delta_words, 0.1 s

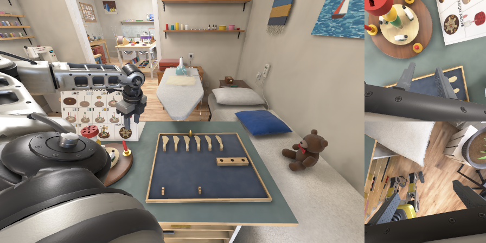R 405 84 -166, 0 100 0, 64 0 -77, 110. L -208 338 488, -23 97 11, 45 1 89, 41. Base. Head 50 34. Camera 538, 0 56 83, 100 0 0

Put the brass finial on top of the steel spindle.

R right 0 L right 44 down 10 away 26 cw 10 close 2 B500500500
